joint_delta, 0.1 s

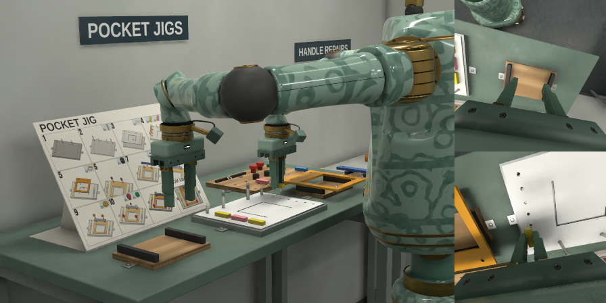R joints 88 46 -102 117 104 -91 120, 402 -190 58, 0 0 -100, 35 94 0, 13. L joints 91 50 -92 99 118 -103 61, 487 264 126, 0 0 -100, 35 94 0, 50. Torso joints 360. Base. Camera -40 1518 479, 31 -93 -19, -95 -32 -2

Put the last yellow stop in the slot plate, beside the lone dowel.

R492491500495490506504496 L500500500500500500499500 B500500500
